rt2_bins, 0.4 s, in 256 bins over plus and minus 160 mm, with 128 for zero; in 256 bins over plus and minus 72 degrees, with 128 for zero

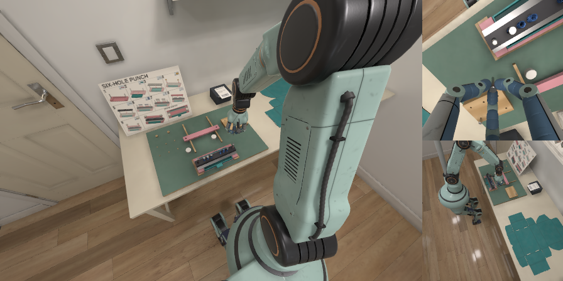R 387 -123 905, 1 -1 -100, 87 49 1, 7, tips 0 -11 146, 10 6 146, -10 5 146. Base. Head -26 56. Camera 39 179 1469, 51 -25 -83, -44 -90 0

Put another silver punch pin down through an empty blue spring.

0 91 186 137 128 128 128 255 128 128 128 128 128 128 128 128 128 128 128 128 128 128
